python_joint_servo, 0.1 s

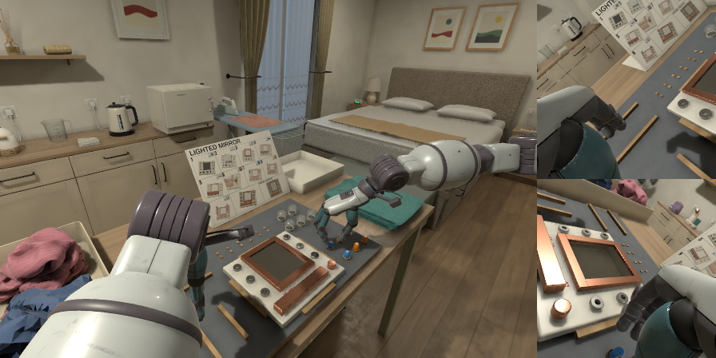R joints 87 66 -79 124 59 -47 23, 612 -181 75, 5 4 -100, 75 66 6, 31, tips 21 33 153, 34 83 154, 9 84 154. L joints 61 61 -32 123 58 -76 27, 648 277 172, 0 0 -100, -94 34 0, 119, tips 21 12 152, 30 -128 154, 6 -128 154. Torso joints 478. Base. Camera 259 440 599, 65 -62 -44, -68 -73 2
right.servo_j([1.519, 1.153, -1.382, 2.171, 1.028, -0.816, 0.403])
right.gripper.move(0.031)
right.move_thumb(0.021, 0.033, 0.153)
right.move_index(0.034, 0.083, 0.154)
right.move_middle(0.009, 0.084, 0.154)
left.servo_j([1.059, 1.064, -0.556, 2.149, 1.018, -1.335, 0.466])
left.gripper.move(0.119)
left.move_thumb(0.021, 0.012, 0.152)
left.move_index(0.030, -0.128, 0.154)
left.move_middle(0.006, -0.128, 0.154)
torso.move(0.478)
base.move(0.000, 0.000, 0.000)

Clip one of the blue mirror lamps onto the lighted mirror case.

right.servo_j([1.515, 1.160, -1.384, 2.159, 1.041, -0.792, 0.372])
right.move_thumb(0.022, 0.032, 0.153)
right.move_middle(0.009, 0.084, 0.155)
left.servo_j([1.060, 1.064, -0.556, 2.150, 1.018, -1.336, 0.466])
left.move_thumb(0.022, 0.012, 0.152)
